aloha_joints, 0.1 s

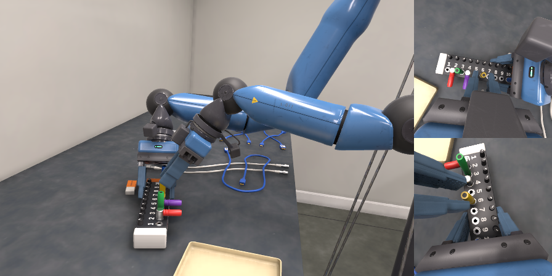R joints 24 17 79 31 -97 91, 540 -295 29, 19 48 -86, 93 -36 0, 60. L joints -52 32 66 -18 -69 33, 529 -251 88, 52 -20 -83, -36 -93 0, 23. Torso joints 692. Camera 733 334 375, -43 -85 -30, -90 43 6
[-0.899, 0.553, 1.151, -0.308, -1.202, 0.574, 0.24, 0.417, 0.298, 1.384, 0.540, -1.692, 1.585, 0.64, 0.692]

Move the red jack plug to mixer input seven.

[-0.871, 0.498, 1.265, -0.275, -1.261, 0.516, 0.24, 0.408, 0.292, 1.324, 0.545, -1.630, 1.561, 0.51, 0.690]
